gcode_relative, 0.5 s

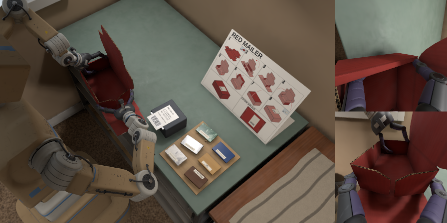R 419 -8 800, 22 95 -24, 97 -23 1, 126, tips 0 -80 142, 0 87 137. L 491 186 808, 62 0 -79, 78 -17 61, 78, tips 0 58 144, 0 -37 146. Base. Camera -7 -754 1985, 39 37 -84, 69 -73 0

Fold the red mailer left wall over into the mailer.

T1 G91 G1 X0.7 Y0.8 Z-0.4
T2 G91 G1 X4.5 Y-5.8 Z16.1 A-3.6 B-10.4 C1.2 S72.8
T2 M100 (thumb) 0.0 2.9 -0.6
T2 M100 (index) 0.0 -4.9 0.0
